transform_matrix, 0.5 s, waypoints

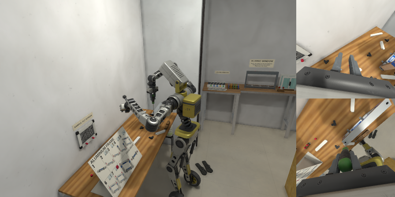R 319 57 376, 0 0 -100, -27 -96 0, 28. L 413 376 360, 72 -26 -64, -48 -86 -19, 22. Base. Camera -650 1351 1061, 57 -72 -39, -80 -60 -6
right matrix: 0.964 -0.265 0.000 0.319 -0.265 -0.964 0.002 0.057 -0.001 -0.002 -1.000 0.376; gripper: 0.028
left matrix: 0.502 -0.480 0.720 0.413 -0.446 -0.856 -0.261 0.376 0.742 -0.190 -0.644 0.360; gripper: 0.022
base: 0.000 0.000 0.000

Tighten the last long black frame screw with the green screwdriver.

right matrix: 0.702 0.712 -0.002 0.320 0.712 -0.702 0.000 0.057 -0.001 -0.001 -1.000 0.376; gripper: 0.000
left matrix: 0.502 -0.480 0.719 0.413 -0.446 -0.856 -0.261 0.376 0.741 -0.190 -0.644 0.360
